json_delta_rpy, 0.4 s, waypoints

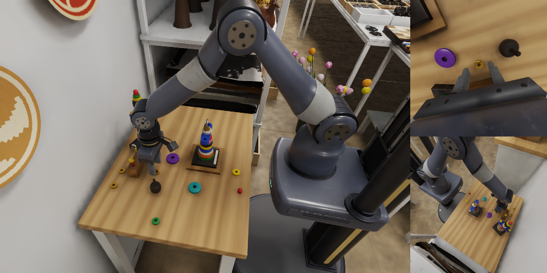R 565 86 38, 0 0 -100, 0 100 0, 44. Base. Camera 310 577 677, 12 -72 -68, -98 -19 2

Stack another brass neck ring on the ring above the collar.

{"arm": {"position": {"x": 0.5, "y": -0.6, "z": -24.2}, "rotation": {"roll": 0.0, "pitch": -0.2, "yaw": 0.0}, "grip": 0.34}, "base": {"forward": -0.2, "left": 0.0, "turn_left": 0.0}}
